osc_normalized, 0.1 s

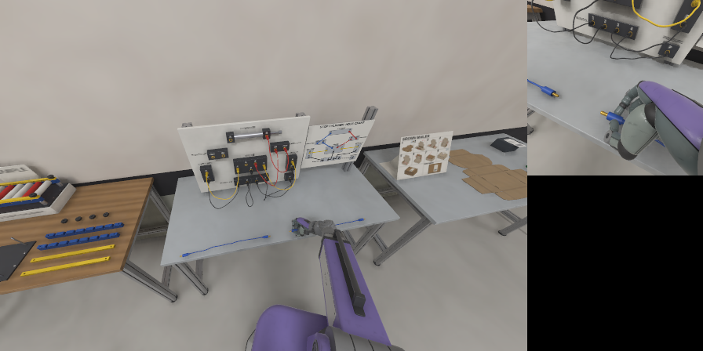R 539 130 22, -21 40 -89, 89 46 0, 0, tips 18 36 104, 19 59 104, 7 32 72, -8 28 66, -17 31 57. Base. Camera 36 188 920, 70 15 -70, 21 -98 0

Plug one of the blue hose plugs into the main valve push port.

[0.050, 0.126, 0.051, 0.002, -0.012, -0.068, 1.00, 0.000, 0.000, 0.000, 0.000, 0.000, 0.000, 0.000, 0.000, 0.000, 0.000, 0.000, 0.000, 0.000, 0.000, 0.000, 0.000, 0.000, 0.000]
